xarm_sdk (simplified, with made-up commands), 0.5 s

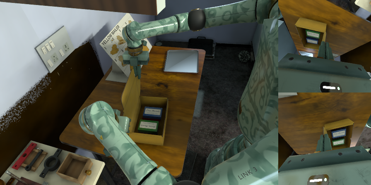R 594 -87 178, -2 15 -99, -99 -11 0, 2. L 557 203 176, 6 -47 -88, 99 12 0, 2. Base. Camera 295 527 730, 32 -64 -70, -93 -33 -13
right.set_servo_cartesian([594.1, -86.9, 177.7, -180.0, 8.7, -83.4])
right.set_gripper_position(14)
left.set_servo_cartesian([557.1, 203.0, 176.4, 179.9, 28.0, 96.9])
left.set_gripper_position(14)
base.move(0.0, 0.0, 0.0)

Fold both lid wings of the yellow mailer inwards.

right.set_servo_cartesian([583.0, -86.4, 177.4, -179.8, 8.6, -97.8])
right.set_gripper_position(0)
left.set_servo_cartesian([544.6, 199.8, 175.8, 179.7, 28.1, 111.4])
left.set_gripper_position(0)
base.move(-0.1, 0.0, 0.0)
